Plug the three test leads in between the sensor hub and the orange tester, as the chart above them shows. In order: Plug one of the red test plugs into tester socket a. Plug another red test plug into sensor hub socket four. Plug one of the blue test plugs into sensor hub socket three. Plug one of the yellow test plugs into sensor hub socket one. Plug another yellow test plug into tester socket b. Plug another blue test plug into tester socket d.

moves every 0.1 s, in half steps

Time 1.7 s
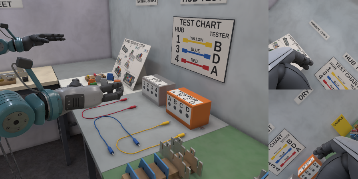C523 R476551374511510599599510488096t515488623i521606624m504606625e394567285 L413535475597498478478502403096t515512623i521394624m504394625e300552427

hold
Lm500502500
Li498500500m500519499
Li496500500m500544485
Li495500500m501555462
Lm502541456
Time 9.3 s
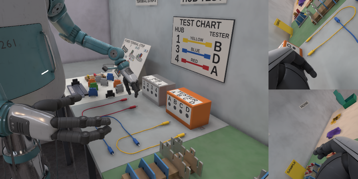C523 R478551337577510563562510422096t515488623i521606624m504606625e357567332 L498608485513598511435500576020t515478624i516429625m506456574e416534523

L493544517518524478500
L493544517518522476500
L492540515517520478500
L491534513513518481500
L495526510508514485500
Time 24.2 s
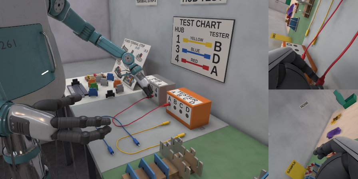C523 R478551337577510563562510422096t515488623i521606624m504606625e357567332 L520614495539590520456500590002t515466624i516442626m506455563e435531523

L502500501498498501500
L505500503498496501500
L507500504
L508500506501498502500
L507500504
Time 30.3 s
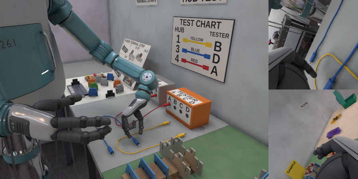C523 R478551337577510563562510422096t515488623i521606624m504606625e357566332 L500620417519591463589500545020t515477624i515429626m507456574e462553483

hold
hold
L499512498t500497500i500504500
L499526498502498501500t500494500i500506500
L500532500i500507500
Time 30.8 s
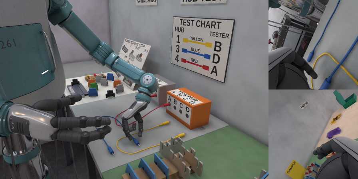C523 R478551337577510563562510422096t515488623i521606624m504606625e357566332 L500623417518591464589500545015t515475624i515432626m507456574e462553481

L502528499t500495500i500507500
L502522499t500496500i500507500
L500516500t500496500i501507500
L500510500t500496500i501507500
Lt500495500i501507500
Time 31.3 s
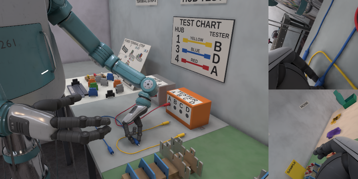C523 R478550337577510563562510422096t515488623i521606624m504606625e357566332 L500628417518592464589500546004t515468625i516442626m507456574e462554478

Lt500499500i501504499
L501504502t500493498i501509497m500500499
L501500502t501487496i502514494m500500497
L501494502t501484494i503517493
L500482500t501487495i502514494m500500497
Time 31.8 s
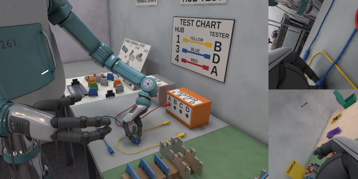C523 R478551337577510563562510422096t515488623i521606624m504606625e357566332 L500627417518592464589500546002t515467624i516444626m507456571e462554479

L500472500t501492497i502509497m500500497
L500470500t501493498i501507498m500500497
L500472500m500500497
L500482500m500500497
Lm500500497
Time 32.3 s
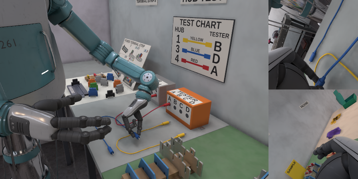C523 R478551337577510563562510422096t515488623i521606624m504606625e357566332 L500620417518592464589500546003t515468624i516444626m507456566e462553482

hold
Lm500499498
L501498502
L502490512500494500500
L504482526500486500500
L506474542500478500500
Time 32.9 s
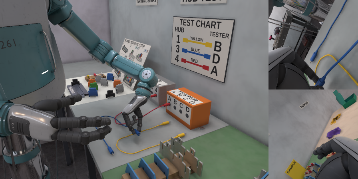C523 R478551337577510563562510422096t515488623i521606624m504606625e357566332 L501618420521592466586500552004t515468624i516444626m507455564e461552486

L506468557500472500500
L507468567500466500500e470474576
L508472569500464500500
L507478571500464500500
L507482573500464500500
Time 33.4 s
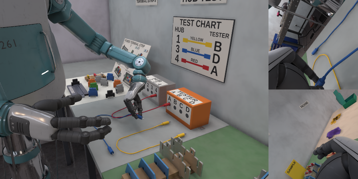C523 R478551337577510563562510422096t515488623i521606624m504606625e357567332 L503610439530592474565500576004t515468624i516444626m507455564e453545504

L507486573498464501500
L507488573498462501500
L505492574500462500500
L505494574502464499500
L507496573500464500500
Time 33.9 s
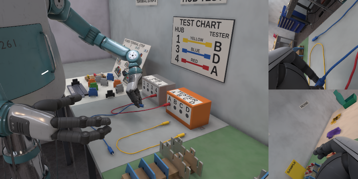C523 R478551337577510563562510422096t515488623i521606624m504606625e357567332 L505608459537592486535500594004t515468624i516444626m507455564e443536517

L507496573500464500500
L507498573500464500500
L507500571500462500500
L507502571500462500500e475468522
L507502573500464500500
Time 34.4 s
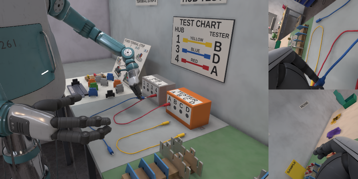C523 R478550337577510563562510422096t515488623i521606624m504606625e357567332 L507607479540592499502501600004t515468624i516444626m507455564e435527525

L509502572502464499500
L510504570502464499500
L514508567500462500500
L516512566500462500500
L520514559500466500500e498500501
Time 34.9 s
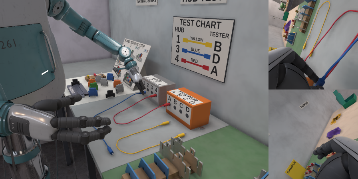C523 R478551337577510563562510422096t515488623i521606624m504606625e357567332 L511609498538592512468500595004t515468624i516444626m507455564e430525527

L521520548500470500500
L524524532502476499500
L522524518502484499500
L512514507500492500500
hold
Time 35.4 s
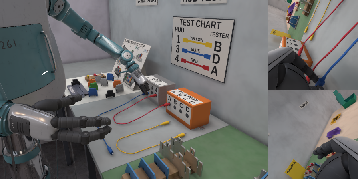C523 R478551337577510563562510422096t515488623i521606624m504606625e357567332 L515614504535592518453500589004t515468624i516444626m507455564e432528525

L500500500
hold
hold
L505502503502500499500
L508502506502498499500
L511502507
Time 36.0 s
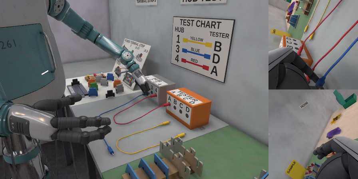C523 R478551337577510563562510422096t515488623i521606624m504606625e357567332 L516615505535592519453500588004t515468624i516444626m507455564e432529525

L510500505
L507500504
L507500504
hold
hold
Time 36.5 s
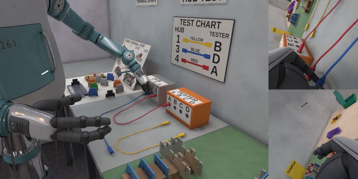C523 R478551337577510563562510422096t515488623i521606624m504606625e357567332 L518615506535592519453500588004t516468624i516444626m507455564e433530524

Lt501491498i501508497m500500499
Lt502489497i502510496
L502500501t502485495i503514494
L503500503t502478492i504520491
L506498505t501480493i503518492
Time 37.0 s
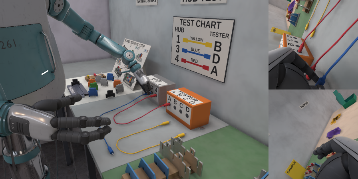C523 R478551337577510563562510422096t515488623i521606624m504606625e357567332 L518615506535592519453500588002t517467624i516445625m507455563e434530524

L508498506t502478492i504521491
L513500509t502475490i504524488
L514500511t502472488i504527486
L516498512t503469486i506530484
L519498515
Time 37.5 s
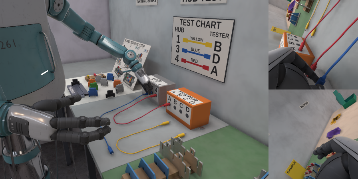C523 R478551337577510563562510422096t515488623i521606624m504606625e357567332 L520614507535592519453500588001t517466624i516445625m507455563e435531523

L519500515
L517500514
hold
L514500512
hold
Lt501471487
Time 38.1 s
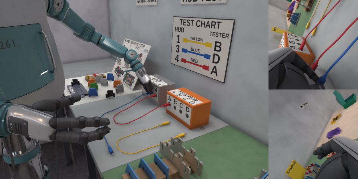C523 R478550337577510563562510422096t515488623i521606624m504606625e357567332 L521614508534592518453500588001t518466624i517445625m507455563e436532522

L506500507
L501500502t501472488i505529485
L498500499
L495500497
Lt502473489i505528486
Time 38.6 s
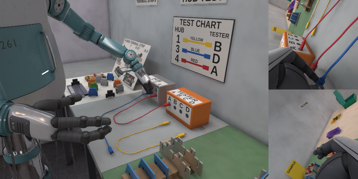C523 R478551337577510563562510422096t515488623i521606624m504606625e357567332 L520614508535592519453500588001t516466624i516445626m507455563e434531523

Lt502480493i504522490m500500499
Lt502483494i503519492
Lt502487496i502515494
Lt502489497i502512496
Lt501496499i501504499
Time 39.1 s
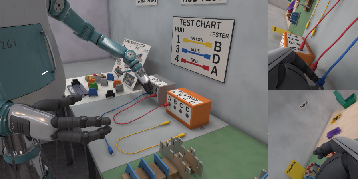C523 R478551337577510563562510422096t515488623i521606624m504606625e357567332 L520614507535592519453500588003t515467624i516444626m507455562e434531523

L498494499t500500499i500499500
L493480496t500501500
L488464489t500501500i499499500
L486454469t500504500i499495499m500500502e508430527
L488452447t500508500i499489500m500500504e528412525
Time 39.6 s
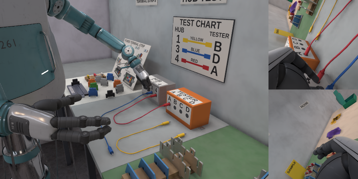C523 R478550337577510563562510422096t515488623i521606624m504606625e357567332 L518606503535591520452500588007t515470624i516441625m507455563e434522527

L495468443499502498500t500510500i499487500m500503506e537432512
L503488447t500506500m500501505e544458499
L508496456502500499500e536482494
L508498458500500500500m500500502e517506493
L511500447m499500502e493542492
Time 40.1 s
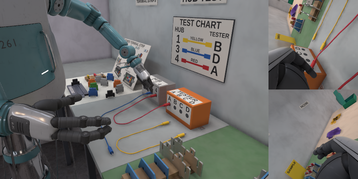C523 R478550337577510563562510422096t515488623i521606624m504606625e357566332 L519603490536591519454500589019t515477624i515429626m507457570e443512528

L518510426499500498500
L530514412501500498500m500500502
L539520407503500497500m500500502
L541526406m500500502
L541532406501502498500m500500502
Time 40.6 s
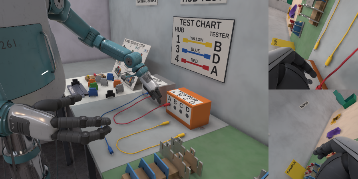C523 R478551337577510563562510422096t515488623i521606624m504606625e357567332 L526608468538590520454500589020t515477624i515429626m506457572e442538516

L538536411m500500502
L533542421
L523544437499500498500
L514540456
L507530475501502498500
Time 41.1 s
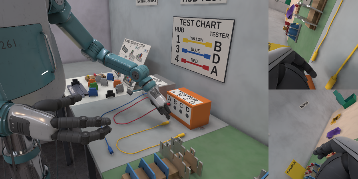C523 R478551337577510563562510422096t515488623i521606624m504606625e357567332 L534619449539590520455500589020t515477624i515429626m506457574e449552498

L503516491
hold
hold
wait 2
L498512501t500497501i500506500
L499524502t500496501
